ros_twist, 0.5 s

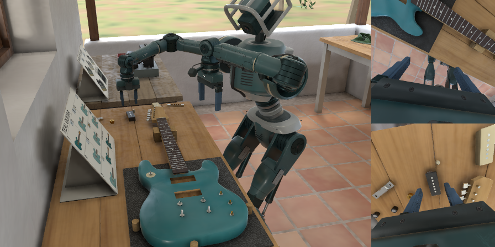R 525 -375 83, 0 1 -100, -99 15 0, 55. L 378 176 245, 0 0 -100, 0 -100 0, 110. Base. Camera 1015 1279 745, -40 -82 -42, -90 44 -2

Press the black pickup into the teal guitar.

right_twist: {linear: {x: -0.001, y: 0.002, z: -0.020}, angular: {x: 0.00, y: 0.00, z: 0.00}}
right_gripper: {position: 0.055}
left_twist: {linear: {x: 0.000, y: 0.000, z: 0.000}, angular: {x: 0.00, y: 0.00, z: 0.00}}
left_gripper: {position: 0.110}
cmd_vel: {linear: {x: 0.000, y: 0.000}, angular: {z: 0.000}}
